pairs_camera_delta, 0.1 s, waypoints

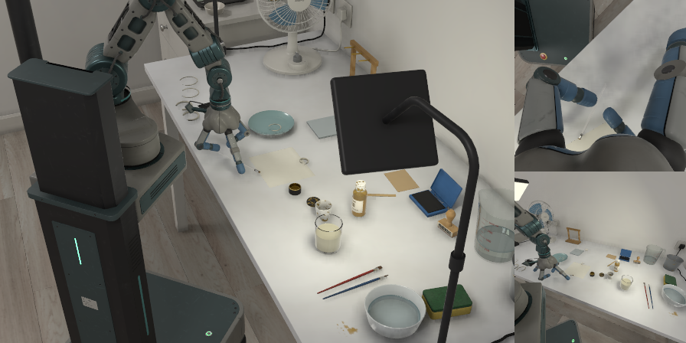R -98 -56 2120, 2 81 59, 89 -28 35, 20, tips 0 -19 127, 124 0 138, 0 20 127, -124 0 138. Camera 1213, -2 -81 -59

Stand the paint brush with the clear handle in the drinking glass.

position x=+0 y=+7 z=+5 rotation rx=+0.0 ry=+0.2 rz=+0.1 grip=+1 thumb thumb_x=+0 thumb_y=+0 thumb_z=+0 index index_x=+0 index_y=+0 index_z=+0 middle middle_x=+0 middle_y=+0 middle_z=-1 ring ring_x=-1 ring_y=+0 ring_z=-1
